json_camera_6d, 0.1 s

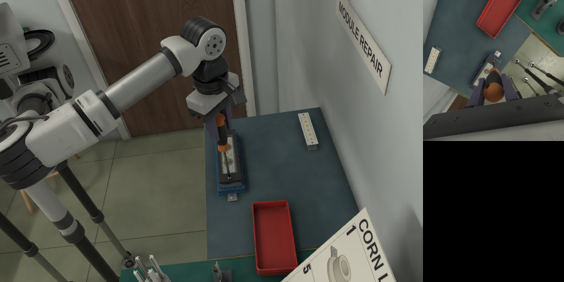R 20 -25 805, 16 70 70, -65 61 -46, 33. Camera 759, -16 -70 -70
{"arm": {"position": [0.020, -0.025, 0.805], "rotation": [0.747, 0.380, -0.545, -0.646, 0.608, -0.462], "gripper": 0.033}}

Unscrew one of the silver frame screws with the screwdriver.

{"arm": {"position": [0.020, -0.024, 0.807], "rotation": [0.970, 0.030, -0.242, -0.190, 0.716, -0.672], "gripper": 0.024}}
